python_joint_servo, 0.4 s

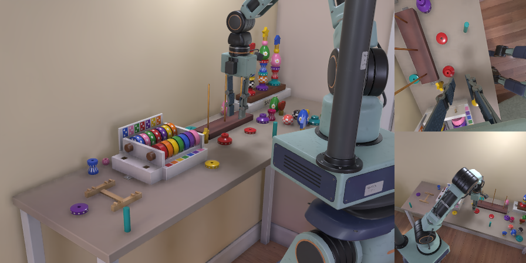R joints 31 36 40 109 -31 46 -87, 493 5 127, 0 1 -100, -92 -38 0, 32. Torso joints 378. Base. Camera -671 772 591, 82 -44 -36, -47 -88 1
arm.servo_j([0.536, 0.627, 0.690, 1.910, -0.536, 0.798, -1.516])
arm.gripper.move(0.032)
torso.move(0.378)
base.move(0.000, 0.000, 0.000)

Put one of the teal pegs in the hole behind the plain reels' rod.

arm.servo_j([0.744, 0.662, 0.691, 1.882, -0.568, 0.806, -1.710])
